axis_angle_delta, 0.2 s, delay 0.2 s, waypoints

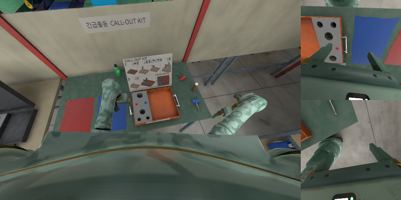R 296 -469 202, 0 0 -100, 0 -100 0, 110. L 361 198 216, 0 0 -100, 0 100 0, 110. Base. Head 1 62. Camera 78 1 828, 47 1 -88, 2 -100 0

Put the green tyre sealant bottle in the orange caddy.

left position: 0.3 1.1 0.3; rotation: 0.01 0.02 -1.00 3.5; gripper: 6.8
